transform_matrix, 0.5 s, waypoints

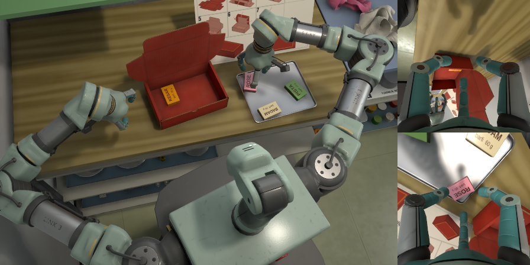R 450 -338 85, 0 0 -100, 8 100 0, 63, tips 0 -40 147, 34 20 146, -35 20 147. L 498 104 141, 30 -30 -91, 70 71 0, 53, tips 0 35 147, 30 -17 146, -30 -17 146. Base. Camera -37 176 1116, 34 -22 -91, -47 -88 4
right matrix: -0.997 0.083 0.000 0.450 0.083 0.997 -0.004 -0.338 0.000 -0.004 -1.000 0.085; gripper: 0.063; thumb: 0.000 -0.040 0.147; index: 0.034 0.020 0.146; middle: -0.035 0.020 0.147
left matrix: -0.647 0.701 0.301 0.498 0.635 0.713 -0.296 0.104 -0.422 0.000 -0.907 0.141; gripper: 0.053; thumb: 0.000 0.035 0.147; index: 0.030 -0.017 0.146; middle: -0.030 -0.017 0.146
base: 0.000 0.000 0.000

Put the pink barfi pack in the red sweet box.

right matrix: -0.997 0.083 0.000 0.449 0.083 0.997 -0.003 -0.337 0.000 -0.003 -1.000 0.036
left matrix: -0.647 0.701 0.301 0.498 0.636 0.713 -0.295 0.105 -0.422 0.000 -0.907 0.141; middle: -0.030 -0.018 0.146
